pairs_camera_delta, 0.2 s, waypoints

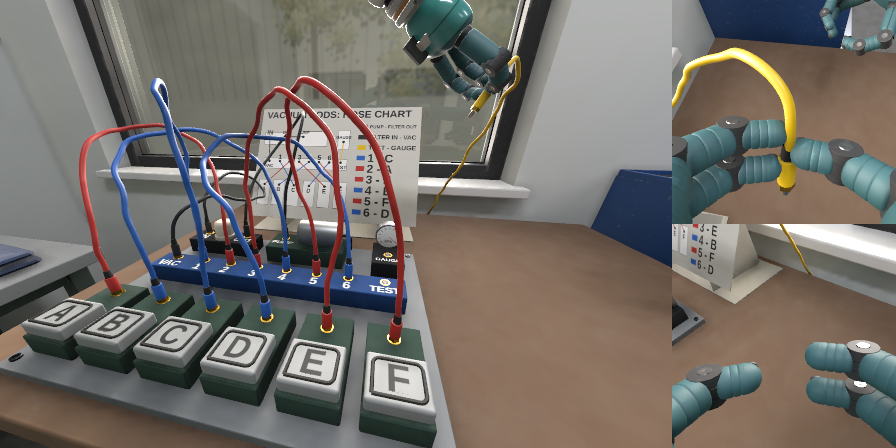R 432 -56 276, -42 14 90, 88 -18 44, 25, tips 0 -22 130, 12 20 131, -12 21 131. L 217 -184 311, 78 57 26, -5 47 -88, 2, tips 0 12 130, 12 -6 131, -12 -9 130. Base. Head 0 23. Camera 252, 0 -92 -39

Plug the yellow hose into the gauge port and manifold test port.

R: position x=+27 y=+30 z=-29 rotation rx=+0.0 ry=+3.0 rz=+1.9 grip=-1 thumb thumb_x=+0 thumb_y=+1 thumb_z=+0 index index_x=+0 index_y=+0 index_z=+0 middle middle_x=+0 middle_y=+0 middle_z=+0 | L: position x=-13 y=-25 z=-1 rotation rx=+5.3 ry=-4.2 rz=+1.2 grip=-2 thumb thumb_x=+0 thumb_y=-10 thumb_z=-7 index index_x=+0 index_y=+10 index_z=-5 middle middle_x=+0 middle_y=+8 middle_z=-5 | base forward=+0 left=+0 turn_left=+0.0
